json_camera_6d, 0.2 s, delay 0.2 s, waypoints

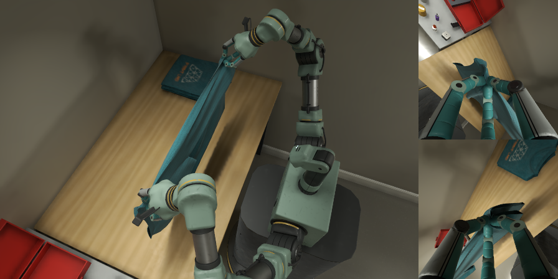R 62 -300 1090, -59 22 78, 72 58 38, 2, tips 0 -5 146, 6 8 146, -11 6 144. L -166 167 795, -60 21 77, -71 -58 -39, 1, tips 0 4 146, 7 -8 146, -8 -6 141. Base. Camera 1297, -3 -54 -84
{"right": {"position": [0.062, -0.300, 1.090], "rotation": [0.367, -0.784, 0.501, 0.717, 0.582, 0.385], "gripper": 0.002, "thumb": [0.000, -0.005, 0.146], "index": [0.006, 0.008, 0.146], "middle": [-0.011, 0.006, 0.144]}, "left": {"position": [-0.166, 0.167, 0.795], "rotation": [-0.367, 0.786, -0.498, -0.714, -0.581, -0.390], "gripper": 0.001, "thumb": [0.000, 0.004, 0.146], "index": [0.007, -0.008, 0.146], "middle": [-0.008, -0.006, 0.141]}, "base": [0.000, 0.000, 0.000]}

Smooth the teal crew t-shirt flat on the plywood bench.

{"right": {"position": [0.103, -0.294, 1.068], "rotation": [0.367, -0.785, 0.500, 0.685, 0.592, 0.426], "gripper": 0.033, "thumb": [0.000, 0.023, 0.125], "index": [-0.025, -0.015, 0.115], "middle": [0.019, -0.011, 0.119]}, "left": {"position": [-0.125, 0.172, 0.774], "rotation": [-0.367, 0.786, -0.497, -0.681, -0.591, -0.432], "gripper": 0.027, "thumb": [0.000, -0.022, 0.127], "index": [-0.024, 0.014, 0.115], "middle": [0.013, 0.007, 0.124]}, "base": [0.000, 0.000, 0.000]}
